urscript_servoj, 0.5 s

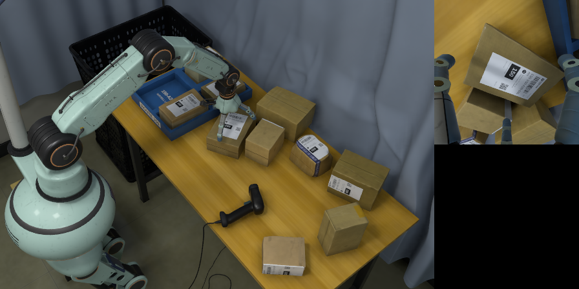R joints 0 54 77 0 39 -29, 616 5 117, 8 0 -100, 87 49 7, 142, tips 0 -93 140, 81 46 140, -81 47 140. Torso joints 306. Base. Camera -182 -999 1467, 39 53 -76, 80 -60 -1
servoj([-0.0085, 0.9435, 1.3354, -0.0023, 0.6831, -0.5066])
rq_move(0)
set_thumb([0.000, -0.093, 0.140])
set_index([0.081, 0.046, 0.140])
set_middle([-0.081, 0.047, 0.140])
set_torso([0.306])
set_base([0.000, 0.000, 0.0000])

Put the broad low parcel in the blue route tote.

servoj([-0.0083, 1.0960, 1.1665, -0.0018, 0.7812, -0.5061])
set_thumb([0.000, -0.094, 0.140])
